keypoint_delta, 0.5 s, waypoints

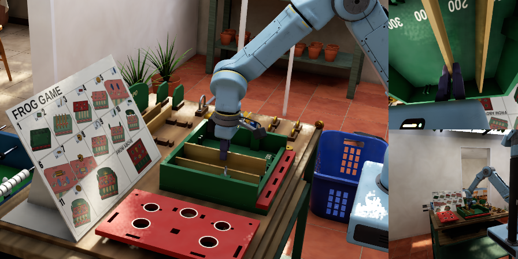R 107 649 1267, 0 100 0, -36 0 -93, 5. Camera 730, 2 42 91, 100 -5 0

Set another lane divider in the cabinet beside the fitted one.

R500518500498499495501499504
